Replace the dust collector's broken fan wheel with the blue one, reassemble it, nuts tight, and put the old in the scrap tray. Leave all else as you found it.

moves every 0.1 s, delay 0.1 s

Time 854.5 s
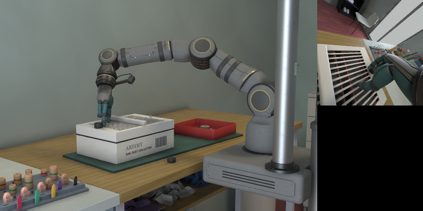C509 R459567590501600500482500402028t512512604i515567606m505536562e538514608

R505500489i497506499
R503499487i498499500
R496499485i500492500
R487499486i501490500
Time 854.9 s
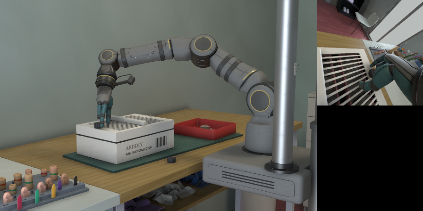C509 R460567587500600500482500402032t512512604i512577605m505536562e539512607

R481500490
R484500494
hold
hold
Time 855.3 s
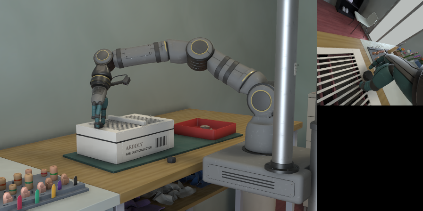C509 R455567583500600500482500402028t512512604i513567605m505536562e535515605

hold
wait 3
Ri500501501
Rt500495501i500506501
Rt500487501i500514501
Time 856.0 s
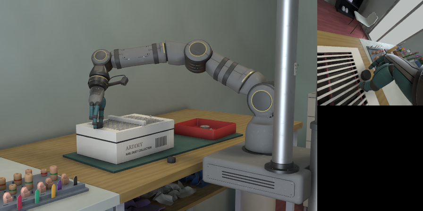C509 R454567582500600500481500402028t512511604i513568605m505536562e534516604

Rt500481500i500518499
Rt500483498i500515497
hold
hold
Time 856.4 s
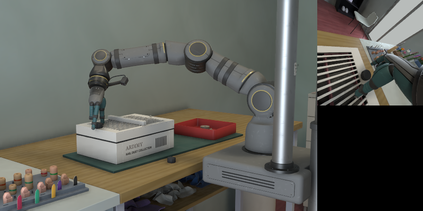C509 R454567582500600500481500402056t512492604i512586605m505536562e534516604

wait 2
R500502501500497500500t500505501i500495499
R500504501500494500500t500509500i500489492
R500507501500491500500t500512495i500488490
R500508501500491500500t500513488i500489487
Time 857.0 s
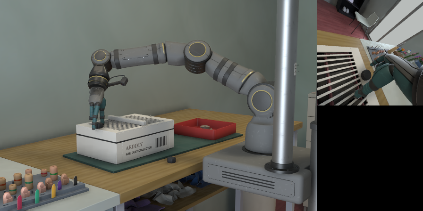C509 R454567582500600500484500401051t512494604i512579604m505536562e533517604

R500507501t500512487i501490492
R500506500500496500500t501511491i501497496
R500503501t500504496i500498499
Rt500503499i500498500
